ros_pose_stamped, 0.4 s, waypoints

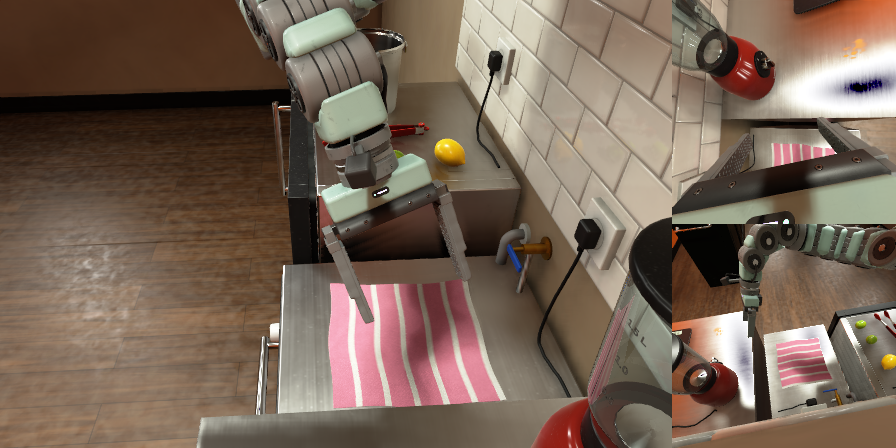R 256 -555 1095, 41 -21 -89, -84 -46 -28, 110. Base. Camera 262 -983 1517, -17 77 -61, 98 21 -1
pose: {position: {x: 0.2558, y: -0.5551, z: 1.0948}, orientation: {x: -0.822, y: 0.518, z: -0.235, w: 0.021}}
gripper: {position: 0.1100}
base: {forward: 0.0000, left: 0.0000, turn_left: 0.000}

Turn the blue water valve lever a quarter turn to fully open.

pose: {position: {x: 0.2804, y: -0.4990, z: 1.0462}, orientation: {x: -0.825, y: 0.513, z: -0.216, w: 0.096}}
gripper: {position: 0.0700}
base: {forward: 0.0003, left: 0.0001, turn_left: 0.000}
